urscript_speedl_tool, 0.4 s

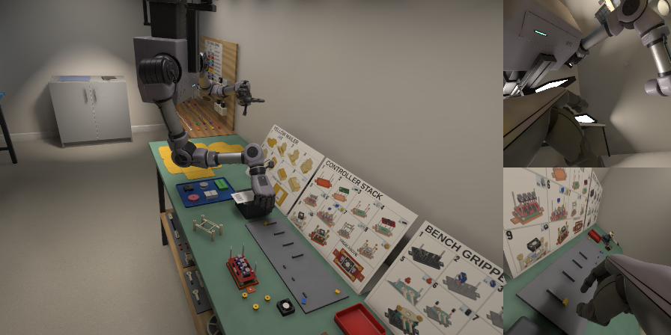R 97 644 947, -4 100 -9, 45 -6 -89, 7, tips 15 31 124, 22 62 125, 5 44 74, -11 40 66, -27 38 59. L 32 311 1387, 64 -18 -75, 74 39 54, 96, tips 15 12 123, 26 -105 124, 5 -106 125, -16 -106 122, -40 -102 103. Base. Camera 727, 3 44 90, 100 -7 0

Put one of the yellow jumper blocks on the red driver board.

speedl(in_tool([0.001, -0.005, 0.077, 0.05, 0.16, 0.62]), a=5) # right
rq_move(232) # right
set_thumb([0.000, 0.000, 0.000]) # right
set_index([0.000, 0.000, 0.000]) # right
set_middle([0.000, 0.000, 0.000]) # right
set_ring([0.000, 0.000, 0.000]) # right
set_little([0.000, 0.000, 0.000]) # right
speedl(in_tool([0.000, 0.000, 0.000, 0.00, 0.00, 0.00]), a=5) # left
rq_move(0) # left
set_thumb([0.000, 0.000, 0.000]) # left
set_index([0.000, 0.000, 0.000]) # left
set_middle([0.000, 0.000, 0.000]) # left
set_ring([0.000, 0.000, 0.000]) # left
set_little([0.000, 0.000, 0.000]) # left
set_base([0.000, 0.000, 0.000])
